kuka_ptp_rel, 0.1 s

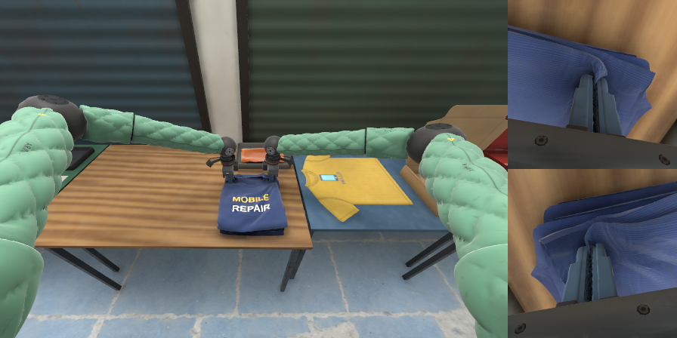R joints 84 31 -106 93 83 -70 -28, 803 -85 860, 0 1 -100, -100 -3 0, 4. L joints 94 31 -120 95 90 -61 -25, 796 121 861, 0 0 -100, 100 3 0, 3. Torso joints 751. Base. Head 0 41. Camera 151 0 1517, 75 0 -67, 0 -100 0

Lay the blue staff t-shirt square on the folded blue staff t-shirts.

R: GRIP(2.8)
L: GRIP(0.0)
